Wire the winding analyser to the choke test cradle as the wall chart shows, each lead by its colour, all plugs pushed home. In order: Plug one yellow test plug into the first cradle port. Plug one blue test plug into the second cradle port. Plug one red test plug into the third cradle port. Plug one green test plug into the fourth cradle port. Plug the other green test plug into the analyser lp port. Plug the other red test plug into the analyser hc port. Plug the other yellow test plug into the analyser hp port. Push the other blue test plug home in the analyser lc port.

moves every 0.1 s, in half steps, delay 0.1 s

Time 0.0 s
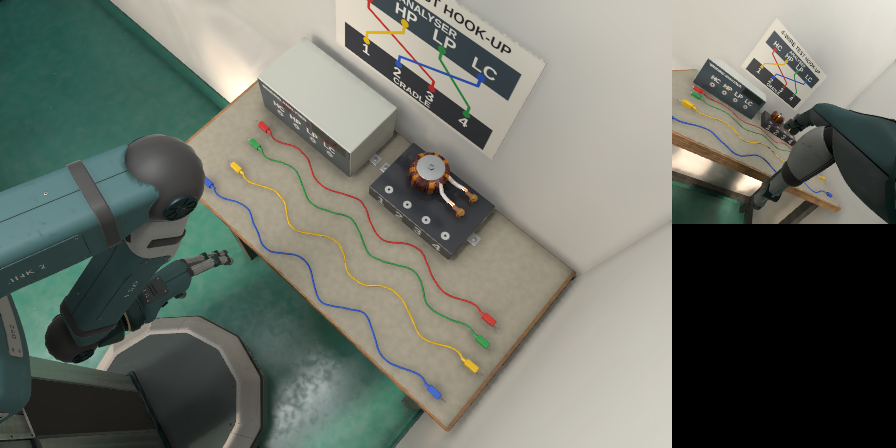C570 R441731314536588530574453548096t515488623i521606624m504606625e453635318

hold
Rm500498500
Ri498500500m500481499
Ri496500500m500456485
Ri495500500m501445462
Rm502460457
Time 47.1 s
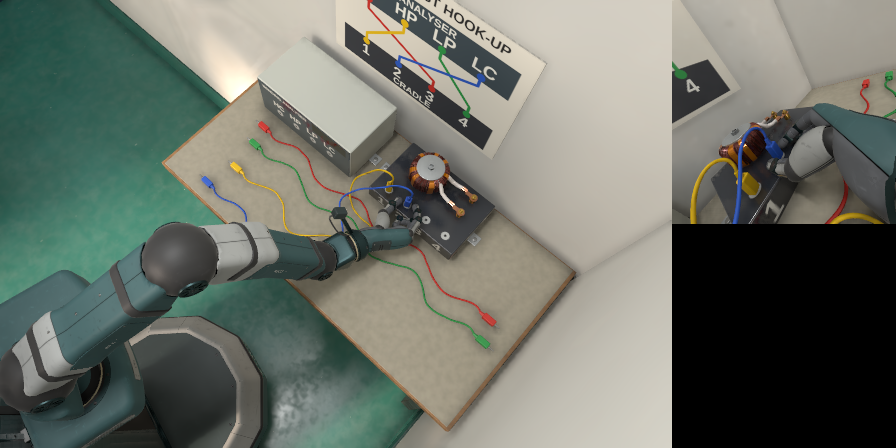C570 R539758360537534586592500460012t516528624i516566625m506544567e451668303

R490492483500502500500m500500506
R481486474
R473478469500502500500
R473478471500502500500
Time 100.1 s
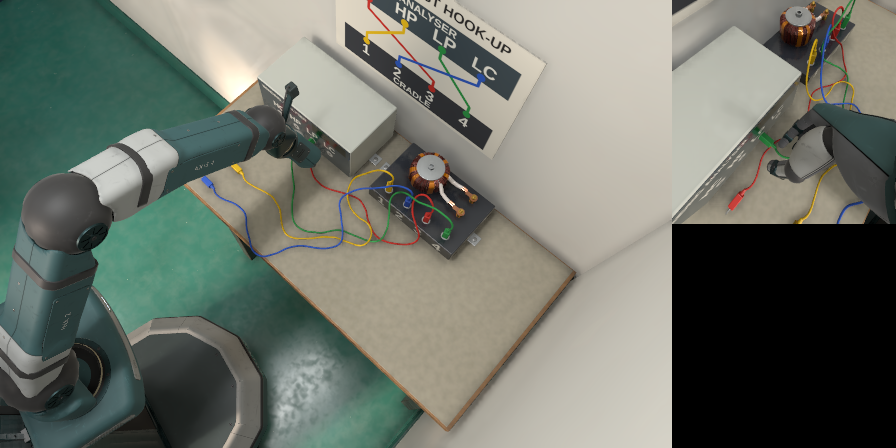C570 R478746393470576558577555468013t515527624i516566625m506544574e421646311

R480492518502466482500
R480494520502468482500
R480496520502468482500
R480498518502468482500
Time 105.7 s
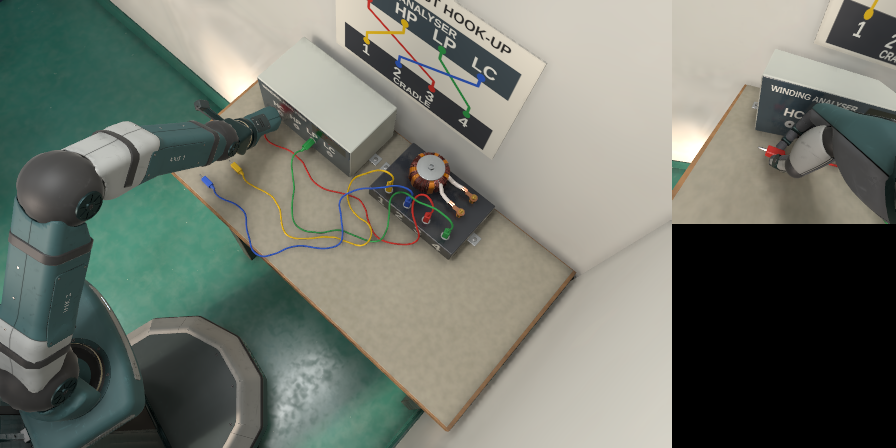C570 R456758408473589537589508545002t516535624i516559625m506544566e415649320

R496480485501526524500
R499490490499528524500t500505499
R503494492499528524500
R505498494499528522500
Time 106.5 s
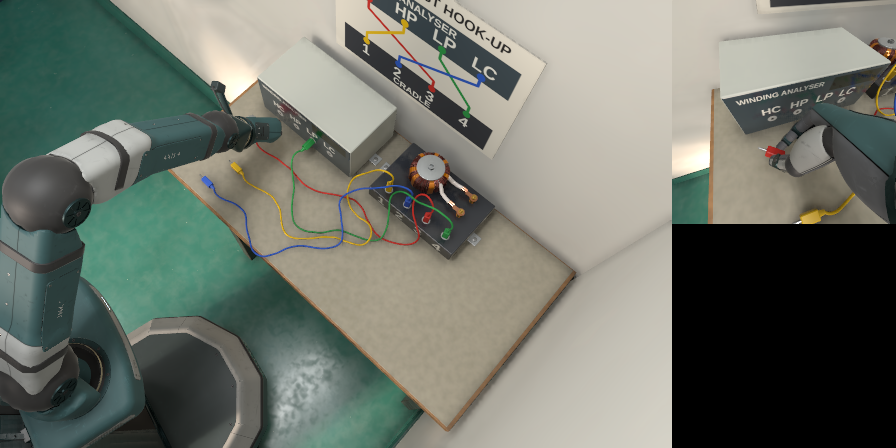C570 R456756406463578551592539506002t516535624i516559626m506544566e415647317

R505498494500530520500
R503500494498530520500
R503500494498530520500
R503500494498530518500
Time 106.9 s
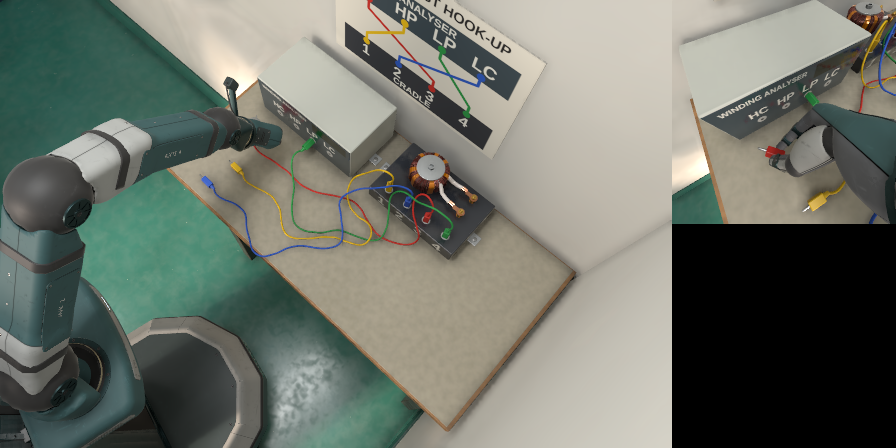C570 R457755405465573558584552486002t515535624i516559626m506544566e415647317

R503498494498530518500
R503500494498532518500
R504500496496532518500
R508504501496530516500
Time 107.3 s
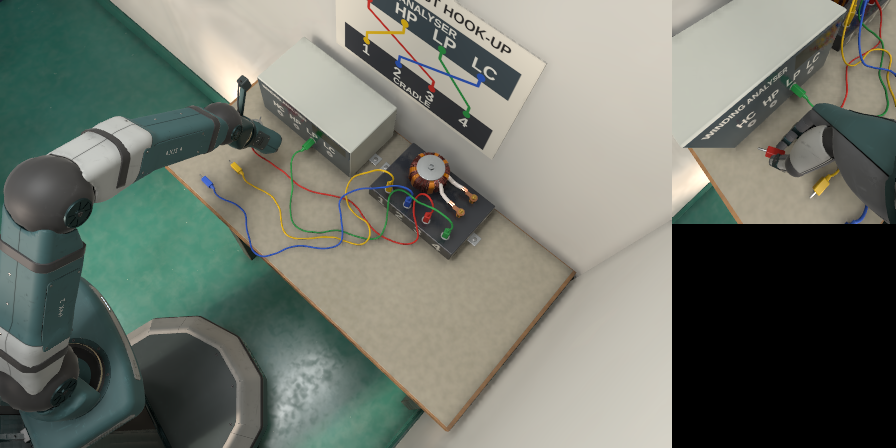C570 R457755404469570564573561469002t515535624i516559626m506544566e415647318

R509506507496530514500
R513508512497526512500
R517510514497522510500
R517510514497518508500
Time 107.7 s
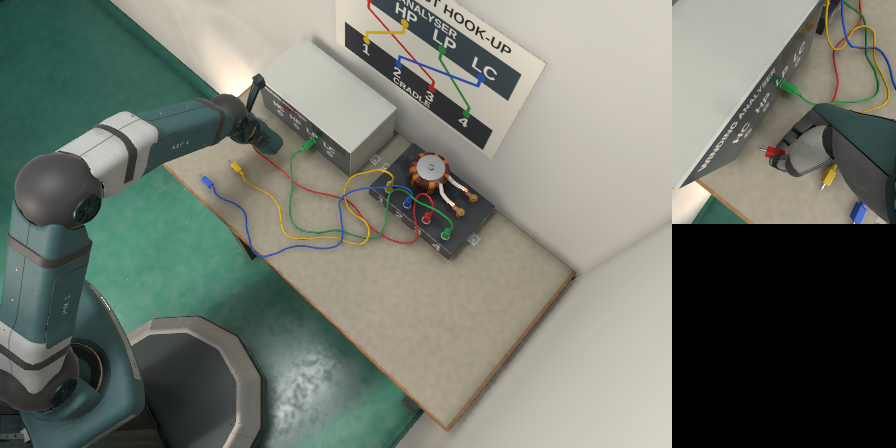C570 R461757407475569568558566453002t515535624i516559626m506544566e417651321

R515508514499514506500
R507504509
R504502502
R500500498500500500500
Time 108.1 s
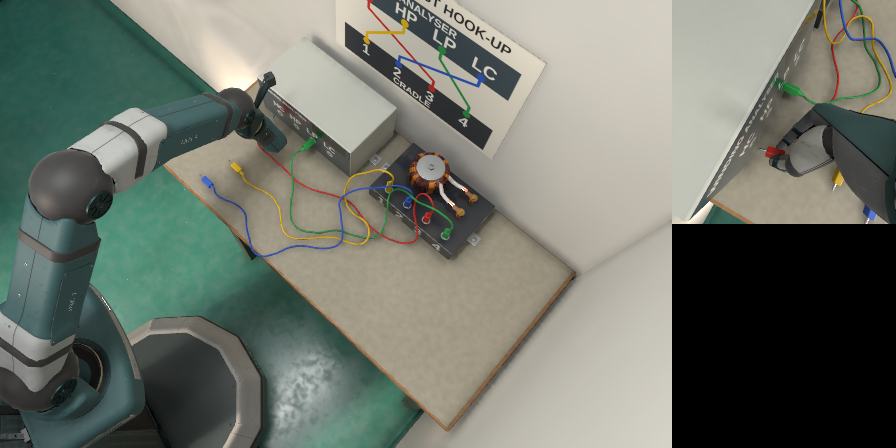C570 R462758409477569569555567451002t515535624i516559626m506544566e418653322

hold
R500500500
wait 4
Rt502505498
R500500500500502500500
R500500500500506502500
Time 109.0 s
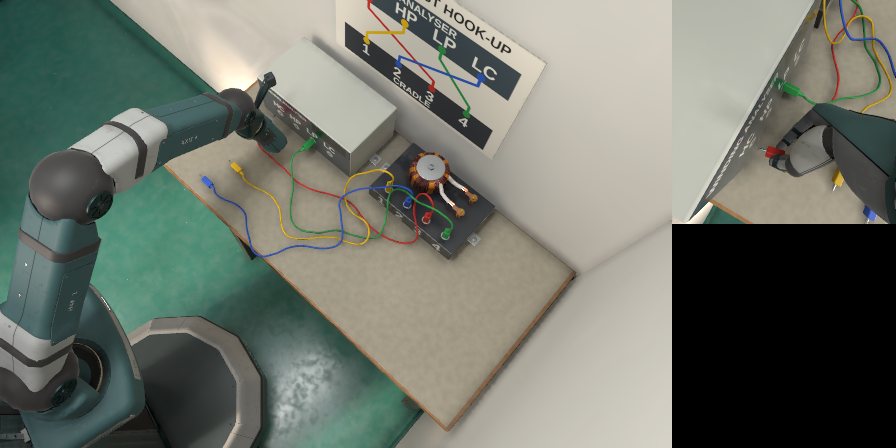C570 R462758409477569569555567450002t516535624i516559626m506544566e418653322

R500502500502510504500
R502502502502512504500
R504502502502510502500
R504500504502508502500
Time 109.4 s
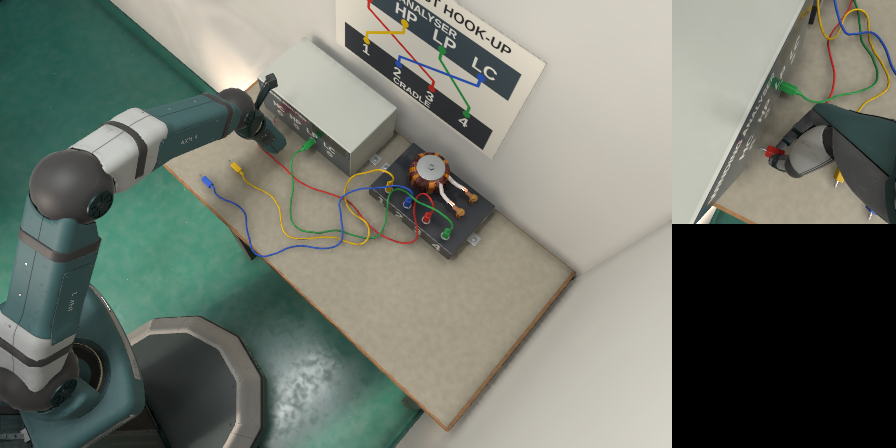C570 R463759409481568571549569447002t517535624i516559626m506544566e418654323

R506500505500506502500
R507500507
R509500509500502500500
R507500507t500505499
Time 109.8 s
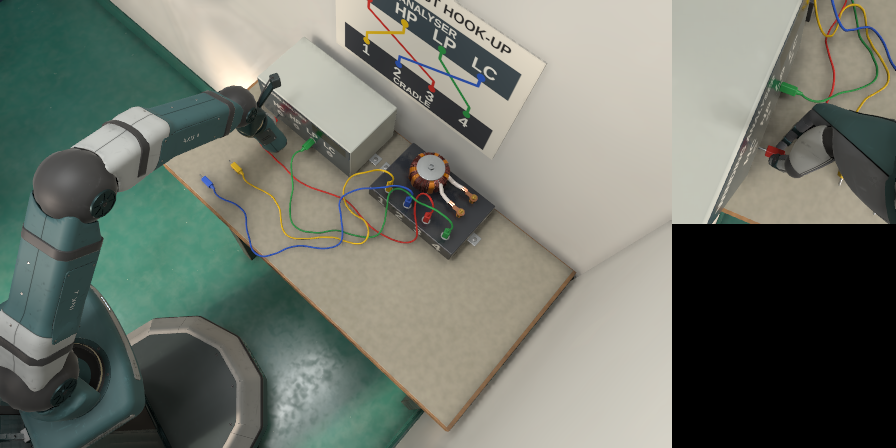C570 R464759410483568571547569446002t517535624i516559626m506544566e419655324

R506500505
hold
R502500502
Rt501506499i501493498
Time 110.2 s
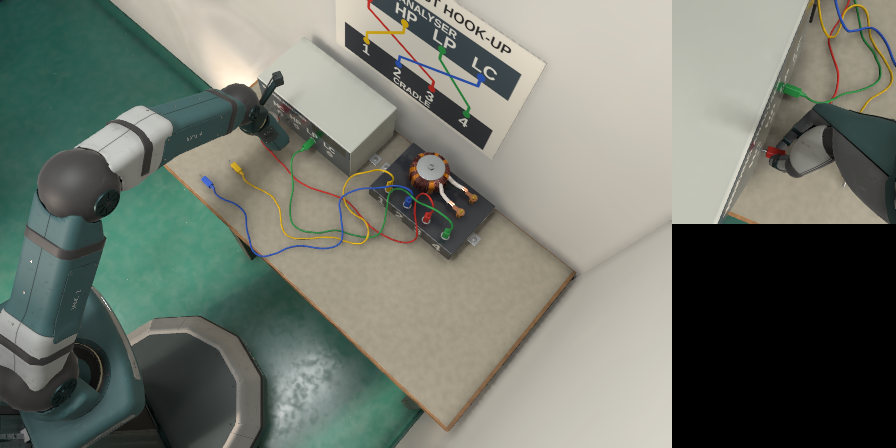C570 R465759411483568571547569445002t515535624i516559626m506544566e419655324

Rt501507498i501492497m500500499
Rt502509498i502491497m500500498
Rt502510497i502490497
Rt502511496i502489496m500501498
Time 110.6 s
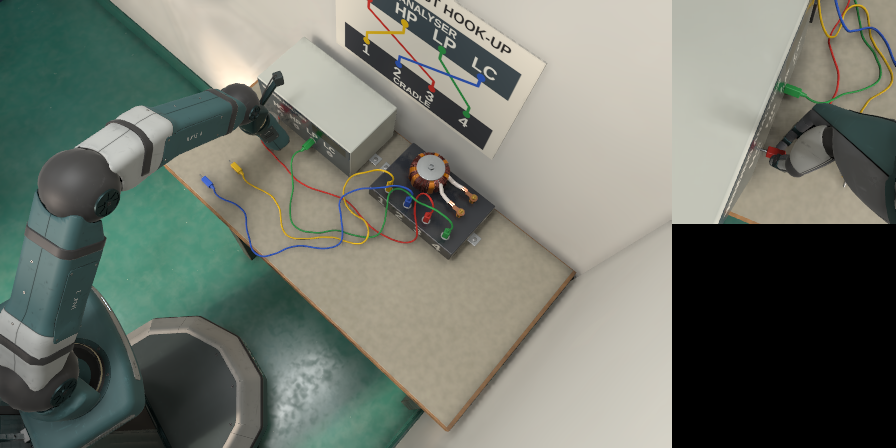C570 R465759411483568572547569445001t515535624i516559625m506544564e419655324

Rt502511496i501488496
hold
R500500502502498498500i502488496
hold
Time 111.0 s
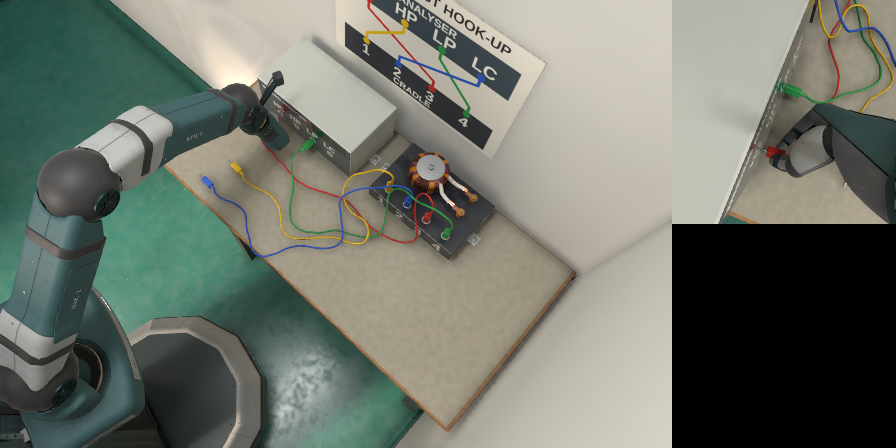C570 R465759411483567572547570446001t515536624i516559625m506545563e419655324

R500498502502498498500
hold
R502498502502498498500
hold
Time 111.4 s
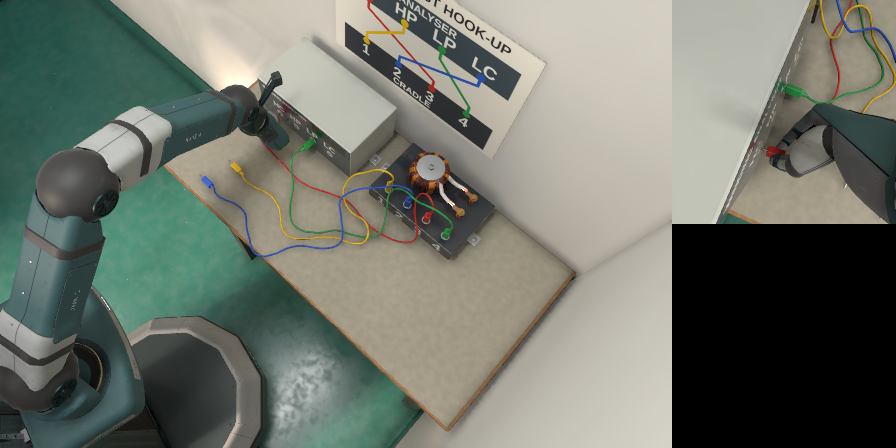C570 R465759411483567572549570447001t516536624i516559625m506545563e419655324

R502500502502498498500
R500500502502498498500
R500500502502498498500
R502498502502498498500
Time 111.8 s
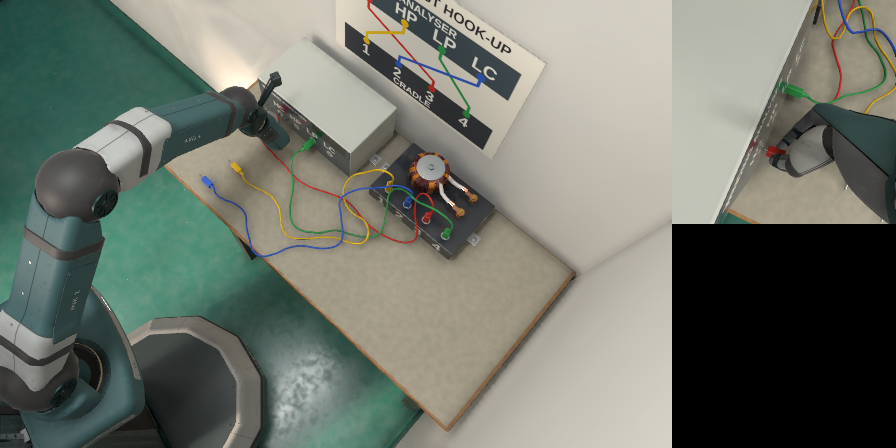C570 R465758411482566573550570449001t516536624i516559625m506545563e419655324

R502498502502498498500
R502500504502498498500
R500500504502498498500
R500500504502498498500
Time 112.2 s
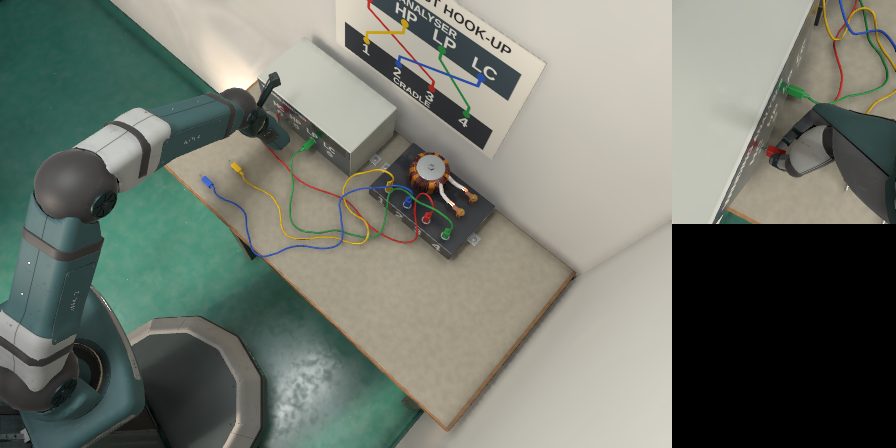C570 R465758411482566573552570450001t516536624i516559625m506545563e419654323

R502498504502498498500
R504498504500498498500
R505498509
hold
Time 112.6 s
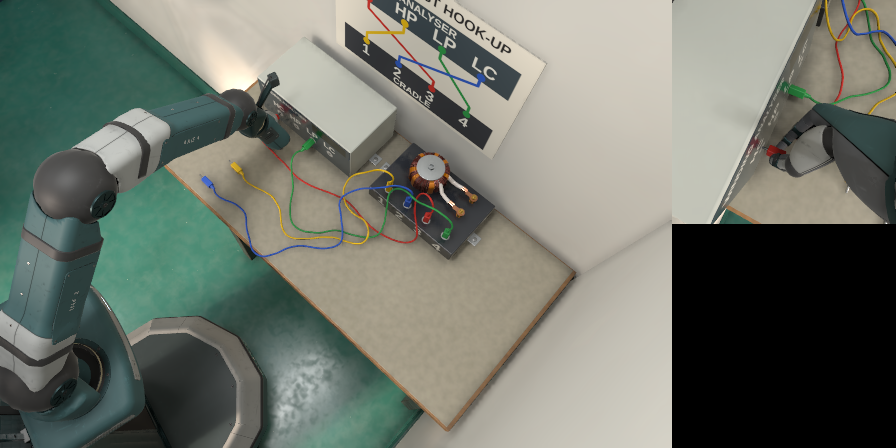C570 R465758412482566573553569451001t516536624i516559625m506545563e419655324

hold
hold
hold
hold
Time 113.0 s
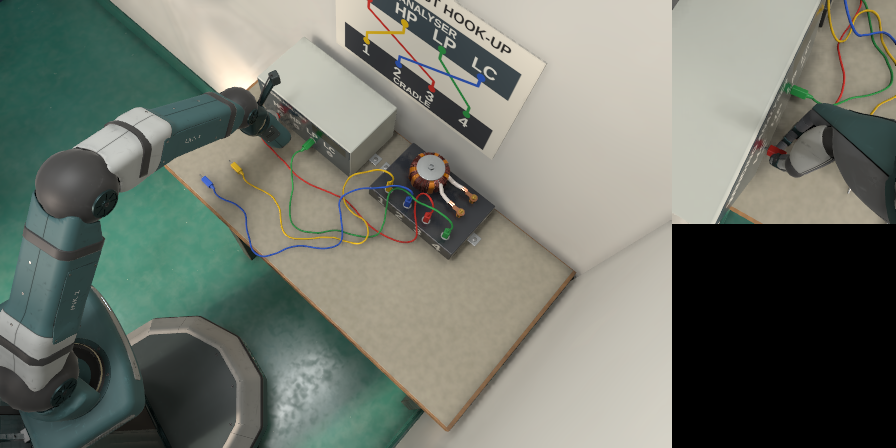C570 R465758412482565573553569451001t516536624i516559625m506545563e419655324

Rt503518494i504480492m500499501
Rt504528487i506471485
R501498506502500498500t504528487i506470484
R503498508504502498500t503528487i504469484m500500499
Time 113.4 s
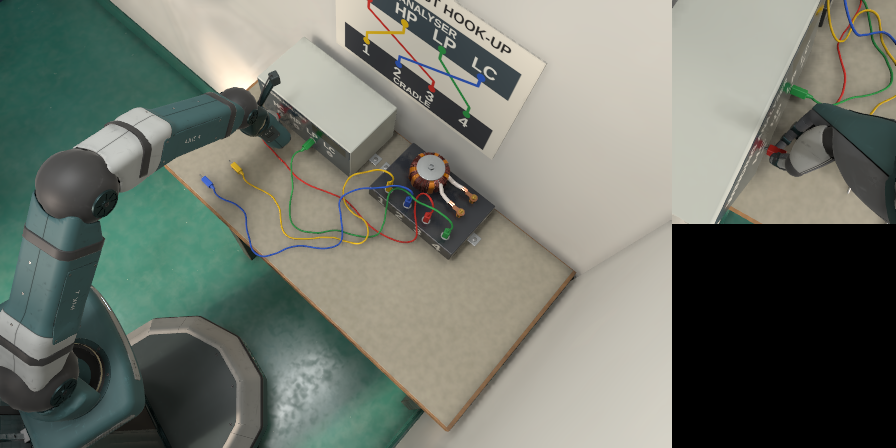C570 R465758413482565574553569452000t516537624i516559625m506544564e419655324

R503498508
R505498511504502498500t504528487
R505496513504504498500
R505496513506504499500
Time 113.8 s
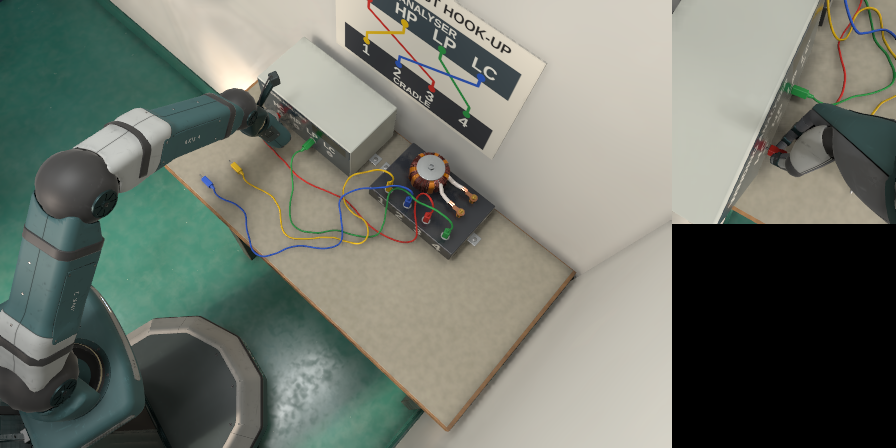C570 R465758413484564575552570452000t515538623i516559625m506545563e419655324

R506494515
R508494517
R510494519t504528486
R510494519
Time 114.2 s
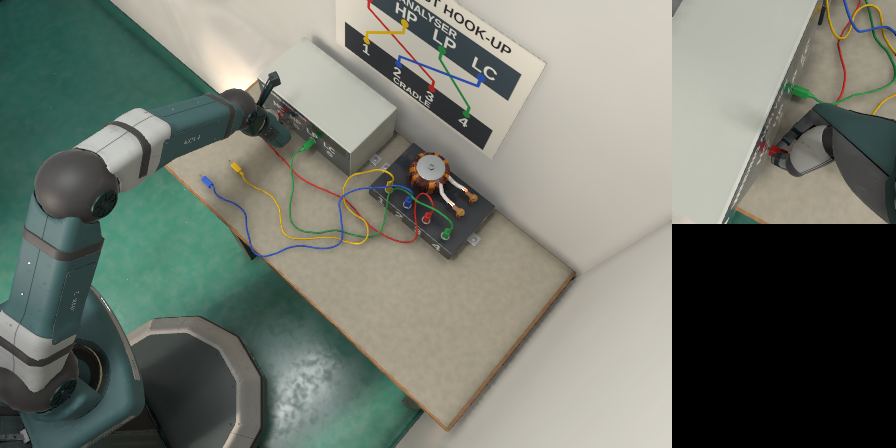C570 R466758414484563576552571452000t513539623i516560626m506545563e419655324

R510494521
R510494521
hold
hold
